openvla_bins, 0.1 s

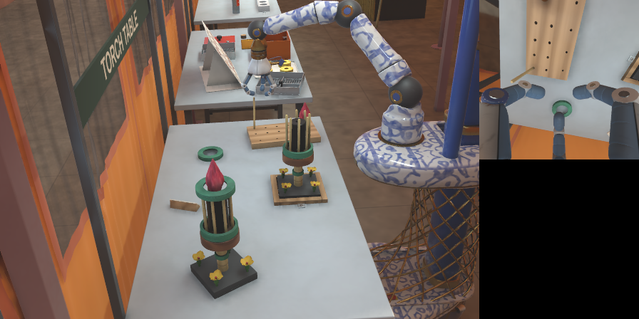R 82 -255 2017, 6 87 49, -23 49 -84, 47, tips 0 -32 133, 27 15 132, -27 15 132. Base. Camera 985, -6 -87 -49

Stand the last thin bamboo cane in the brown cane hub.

123 125 144 127 118 122 84 128 128 128 128 128 128 128 128 128 128 128 128
